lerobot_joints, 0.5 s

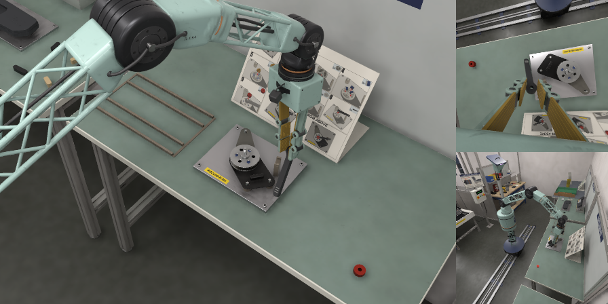R joints 45 61 62 -9 64 5, 689 -718 1052, -17 -2 -98, 69 71 -14, 30. Torso joints 294. Base. Camera -339 -709 2242, 63 10 -77, 16 -99 0
{"j1.pos": 44.7, "j2.pos": 60.7, "j3.pos": 61.9, "j4.pos": -8.9, "j5.pos": 63.8, "j6.pos": 4.7, "grip.pos": 17, "t1.pos": 293.8, "forward.pos": 0.0, "left.pos": 0.0, "turn_left.pos": 0.0}

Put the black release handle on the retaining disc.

{"j1.pos": 34.3, "j2.pos": 59.9, "j3.pos": 69.3, "j4.pos": -31.1, "j5.pos": 63.2, "j6.pos": -11.1, "grip.pos": 11, "t1.pos": 293.8, "forward.pos": 0.1, "left.pos": 0.1, "turn_left.pos": 0.0}
